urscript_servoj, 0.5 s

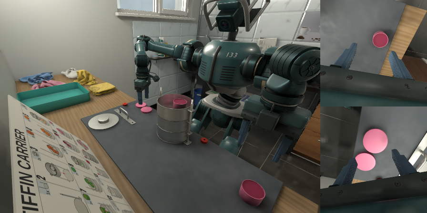R joints 114 63 -118 123 -84 79 -64, 375 -261 76, 0 0 -100, 86 51 0, 77. L joints 109 63 -97 103 -78 98 -139, 437 319 169, -1 -1 -100, -1 100 -1, 71. Torso joints 346. Base. Camera 815 368 433, -59 -66 -47, -75 66 1
servoj([1.9978, 1.1030, -2.0570, 2.1485, -1.4658, 1.3806, -1.1134]) # right
rq_move(78) # right
servoj([1.9101, 1.1050, -1.6922, 1.8008, -1.3695, 1.7126, -2.4340]) # left
rq_move(91) # left
set_torso([0.346])
set_base([0.000, 0.000, 0.0000])

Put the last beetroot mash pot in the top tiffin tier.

servoj([1.9991, 1.1029, -2.0564, 2.1488, -1.4646, 1.3822, -1.1133]) # right
servoj([1.7660, 1.1441, -1.7917, 1.7679, -1.4962, 1.5130, -2.5225]) # left
set_base([0.000, 0.000, -0.0001])
